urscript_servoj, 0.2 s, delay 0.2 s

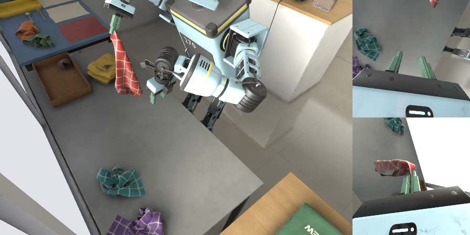R joints 147 31 -87 104 90 -79 -10, 518 -66 456, 60 23 -77, 80 -12 59, 2. L joints 115 50 -71 102 101 -96 -28, 501 224 293, 7 -25 -97, -99 -14 -4, 45. Torso joints 436. Base. Camera 845 805 954, -39 -52 -76, -80 60 0
servoj([2.5570, 0.5440, -1.5118, 1.8216, 1.5749, -1.3842, -0.1818]) # right
rq_move(250) # right
servoj([2.0112, 0.8736, -1.2415, 1.7833, 1.7596, -1.6677, -0.4882]) # left
rq_move(150) # left
set_torso([0.436])
set_base([0.000, 0.000, 0.0000])

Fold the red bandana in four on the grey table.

rq_move(248) # right
